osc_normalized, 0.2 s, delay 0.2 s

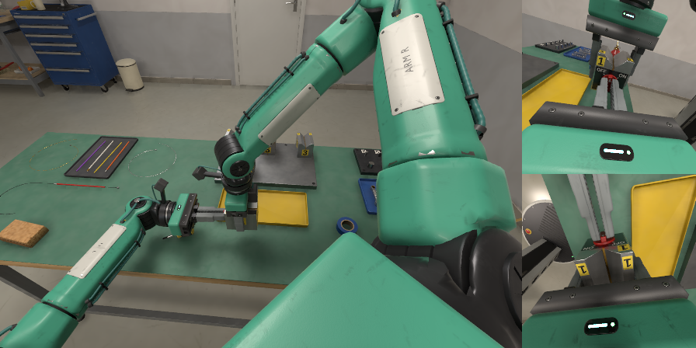R 442 -262 128, -1 -2 -100, 73 -68 1, 60. L 479 -222 133, -66 -75 0, -75 66 8, 7. Camera 121 -57 648, 55 -47 -69, -65 -76 0

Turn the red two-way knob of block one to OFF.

[0.000, 0.000, 0.000, 0.000, 0.000, 0.000, 0.09, 0.001, 0.002, -0.002, 0.266, 0.313, -0.002, 1.00]
